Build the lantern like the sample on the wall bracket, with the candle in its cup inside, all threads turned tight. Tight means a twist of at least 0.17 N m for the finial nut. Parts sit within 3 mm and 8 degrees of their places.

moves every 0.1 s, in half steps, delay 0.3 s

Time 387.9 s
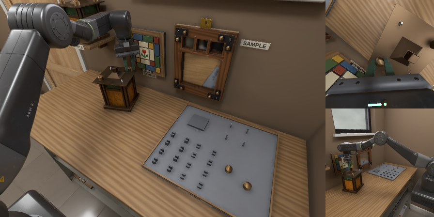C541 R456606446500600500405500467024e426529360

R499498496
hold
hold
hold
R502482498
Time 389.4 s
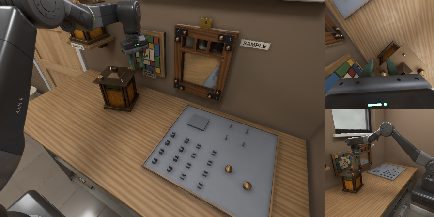C541 R471596429500600500421500439038e432514349

R582530403500436498500
R580530404500434500500
R578530404500434500500
R579528406500434498500
R577528408500434498500
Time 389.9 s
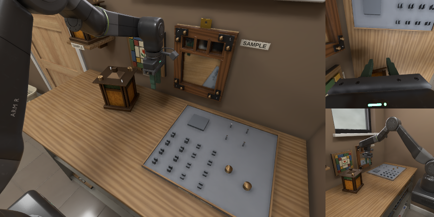C541 R491604406500600501460501408038e443504337

R577530408498434500500
R579530406498436500500
R580530404500436498500
R580530404500436498500
R580530404500438498500
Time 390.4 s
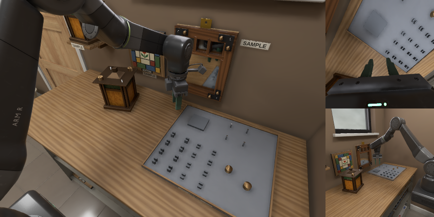C541 R515613379499600500526501403038e456503328

R582530403500440498500
R582530401500444498500
R580530404500448500500
R579532406500452500500
R576538411500456498500
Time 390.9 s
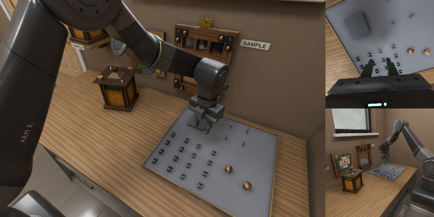C541 R537622353500600501574500433038e470506319

R560544426500468498500
R542546446498482498500
R525538470500492498500
R510528488
R499512496
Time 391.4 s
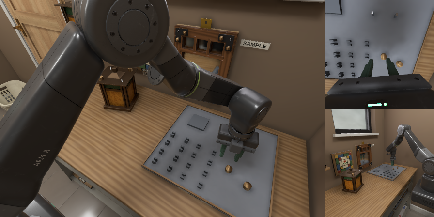C541 R556633330499600501593501464038e486514309

hold
hold
R498498500
hold
hold
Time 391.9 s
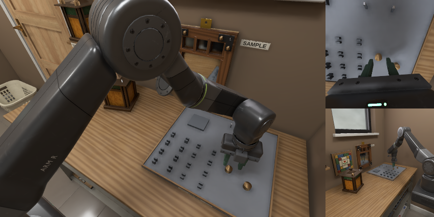C541 R559638328500600501594500466038e490519308

R496498501
R495498503
hold
hold
hold
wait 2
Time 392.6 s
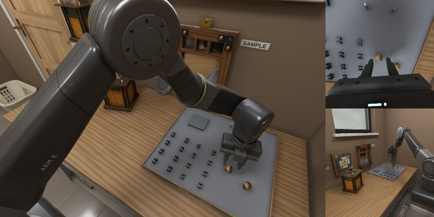C541 R558638328500600501594500466038e490519309

hold
R496504499498506500500
R494514499498510500500
R494530501500510500500
R496538501500508500500
R498534498
R498522498
R498510498
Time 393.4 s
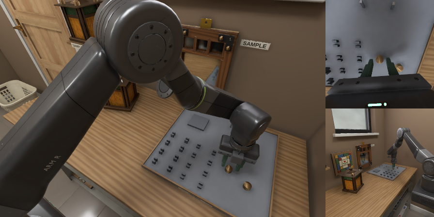C541 R558641328500600500592500461038e491521310

hold
hold
R498498500500500498462
hold
hold
